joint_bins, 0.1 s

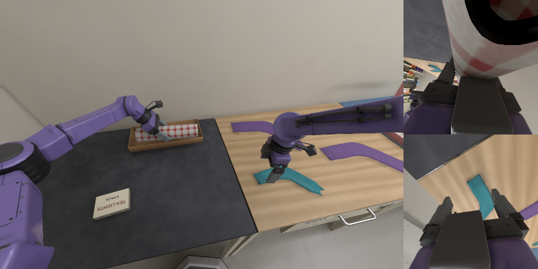R joints 152 16 13 115 -16 -51 -50, 459 -220 117, 0 0 -100, 100 -1 0, 94. L joints 93 46 77 72 107 72 -83, 631 206 94, 13 -56 -82, 97 23 -1, 62. Torso joints 699. Base. Head 4 46. Camera 132 6 617, 69 5 -72, 7 -100 0

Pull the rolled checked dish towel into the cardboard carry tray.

128 128 128 128 128 128 128 255 127 123 128 117 129 132 122 142 128 128 128 128 128 128
